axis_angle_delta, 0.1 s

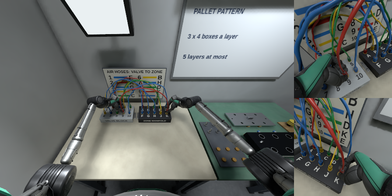R 573 -151 87, -3 39 -92, 100 8 0, 7, tips 15 34 124, 24 54 125, 6 59 125, -10 43 56, -22 42 51. L 572 181 88, -3 -37 -93, -100 8 0, 7, tips 15 -34 125, 25 -54 126, 6 -56 126, -10 -43 56, -22 -42 51. Base. Head 0 40. Camera 90 0 616, 76 0 -65, 0 -100 0

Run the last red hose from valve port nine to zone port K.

right position: 0.0 0.3 -0.3; rotation: 0.59 0.81 0.00 2.7; gripper: 0.0; thumb: 0.1 1.0 -0.3; index: -0.1 -0.5 -0.2; middle: -0.1 -0.6 -0.2; ring: 0.0 0.0 0.0; little: 0.0 0.0 0.0
left position: 0.2 -0.1 -0.3; rotation: 1.00 -0.01 0.00 3.5; gripper: 0.0; thumb: 0.2 -1.2 -0.3; index: -0.2 0.7 -0.2; middle: 0.0 0.5 -0.2; ring: 0.1 0.0 0.0; little: 0.0 0.0 0.0
base: 0.0 0.0 0.0
